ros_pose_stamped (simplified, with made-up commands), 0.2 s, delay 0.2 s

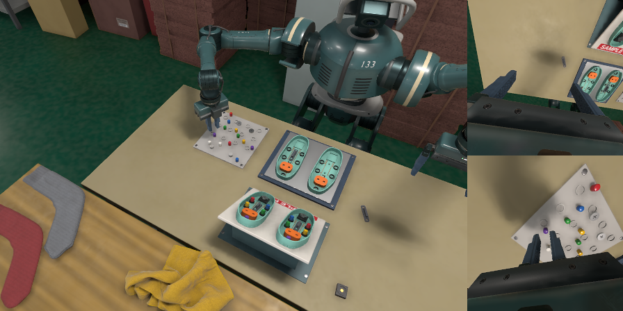R 428 -348 60, -1 1 -100, -88 47 1, 20. L 471 342 271, -1 -1 -100, 0 -100 1, 110. Base. Camera 1094 148 897, -54 -33 -77, -52 86 -1
right_pose: {position: {x: 0.4284, y: -0.3478, z: 0.0600}, orientation: {x: 0.513, y: -0.859, z: -0.004, w: 0.001}}
right_gripper: {position: 0.0197}
left_pose: {position: {x: 0.4712, y: 0.3420, z: 0.2709}, orientation: {x: 1.000, y: 0.000, z: -0.003, w: 0.003}}
left_gripper: {position: 0.1100}
base: {forward: 0.0000, left: 0.0000, turn_left: 0.000}

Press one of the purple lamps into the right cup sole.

right_pose: {position: {x: 0.4284, y: -0.3482, z: 0.0548}, orientation: {x: 0.514, y: -0.858, z: -0.003, w: 0.002}}
left_pose: {position: {x: 0.4713, y: 0.3421, z: 0.2708}, orientation: {x: 1.000, y: 0.000, z: -0.003, w: 0.003}}
base: {forward: -0.0001, left: -0.0002, turn_left: 0.000}
